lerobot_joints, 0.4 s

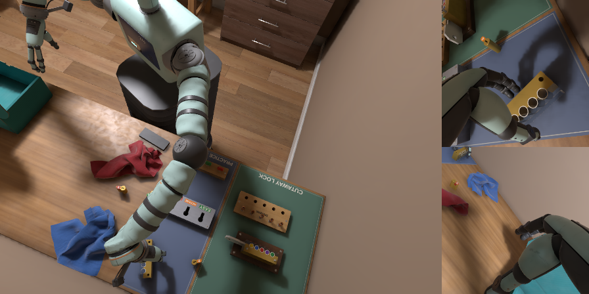R joints 95 65 -44 134 -126 104 -154, 380 -82 304, 0 0 -100, 83 56 0, 81, tips 13 -10 103, 18 89 104, 3 90 105. L joints 88 71 -107 55 135 -94 167, 535 534 42, 26 -22 -94, 72 -61 34, 58, tips 13 -4 105, 20 -74 105, 5 -75 106. Torso joints 220. Base. Camera 500 668 975, -40 -24 -89, -70 70 12
{"right_j1.pos": 94.8, "right_j2.pos": 64.6, "right_j3.pos": -43.6, "right_j4.pos": 133.7, "right_j5.pos": -125.6, "right_j6.pos": 104.2, "right_j7.pos": -153.9, "right_grip.pos": 100, "right_thumb_x.pos": 12.6, "right_thumb_y.pos": -10.3, "right_thumb_z.pos": 103.3, "right_index_x.pos": 17.8, "right_index_y.pos": 89.0, "right_index_z.pos": 104.3, "right_middle_x.pos": 3.4, "right_middle_y.pos": 89.6, "right_middle_z.pos": 105.3, "left_j1.pos": 87.8, "left_j2.pos": 70.8, "left_j3.pos": -106.8, "left_j4.pos": 54.8, "left_j5.pos": 134.6, "left_j6.pos": -93.9, "left_j7.pos": 166.6, "left_grip.pos": 72, "left_thumb_x.pos": 12.6, "left_thumb_y.pos": -3.7, "left_thumb_z.pos": 104.7, "left_index_x.pos": 20.5, "left_index_y.pos": -73.9, "left_index_z.pos": 105.2, "left_middle_x.pos": 5.3, "left_middle_y.pos": -74.9, "left_middle_z.pos": 105.6, "t1.pos": 219.5, "forward.pos": 0.0, "left.pos": 0.0, "turn_left.pos": 0.0}

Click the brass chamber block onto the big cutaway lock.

{"right_j1.pos": 94.8, "right_j2.pos": 64.6, "right_j3.pos": -43.6, "right_j4.pos": 133.7, "right_j5.pos": -125.6, "right_j6.pos": 104.2, "right_j7.pos": -153.9, "right_grip.pos": 100, "right_thumb_x.pos": 12.6, "right_thumb_y.pos": -10.3, "right_thumb_z.pos": 103.3, "right_index_x.pos": 17.8, "right_index_y.pos": 89.0, "right_index_z.pos": 104.3, "right_middle_x.pos": 3.4, "right_middle_y.pos": 89.6, "right_middle_z.pos": 105.3, "left_j1.pos": 86.1, "left_j2.pos": 69.8, "left_j3.pos": -106.5, "left_j4.pos": 54.0, "left_j5.pos": 133.9, "left_j6.pos": -92.0, "left_j7.pos": 165.8, "left_grip.pos": 72, "left_thumb_x.pos": 12.6, "left_thumb_y.pos": -3.8, "left_thumb_z.pos": 104.8, "left_index_x.pos": 20.5, "left_index_y.pos": -74.1, "left_index_z.pos": 105.2, "left_middle_x.pos": 5.2, "left_middle_y.pos": -75.1, "left_middle_z.pos": 105.7, "t1.pos": 219.6, "forward.pos": 0.0, "left.pos": 0.0, "turn_left.pos": 0.0}
